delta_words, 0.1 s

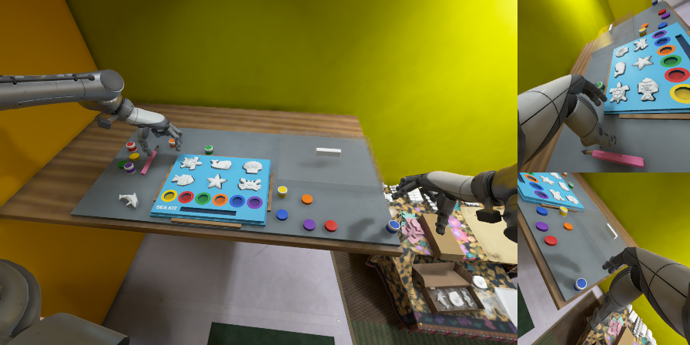R 390 480 342, 0 100 0, -41 0 91, 102, tips 9 -8 134, 26 110 136, 6 110 135, -11 43 71. L -304 492 590, 2 100 -4, -91 1 -41, 69, tips 12 -8 134, 26 -94 135, 7 -93 135, -11 -43 71. Base. Head 15 46. Camera 573, 0 71 70, 100 0 0

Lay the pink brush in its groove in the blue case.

R right 0 open 1t500499500i500500500m500500500r500500500 L left 16 away 1 tipnear 1 cw 15t500500500i500501500m500501500r500500500
